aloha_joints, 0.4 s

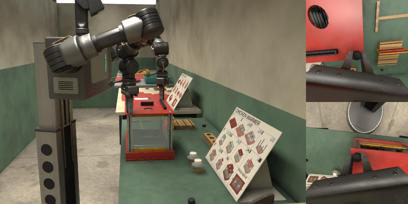R joints 113 -9 -103 134 -63 5 -165, 281 -8 258, 0 0 -100, -59 81 0, 25. L joints 122 55 -127 136 -70 5 164, 378 358 258, 0 0 -100, 3 100 0, 25. Torso joints 767. Base. Camera 657 -1300 566, -19 96 -20, 98 20 0
[2.121, 0.967, -2.224, 2.367, -1.228, 0.082, 2.860, 0.23, 1.964, -0.153, -1.804, 2.345, -1.092, 0.081, -2.871, 0.23, 0.767, 0.000, 0.000, 0.000]

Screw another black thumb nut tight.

[2.114, 0.971, -2.213, 2.365, -1.235, 0.082, 2.659, 0.00, 1.962, -0.154, -1.803, 2.343, -1.094, 0.082, -2.674, 0.00, 0.767, 0.000, 0.000, 0.000]
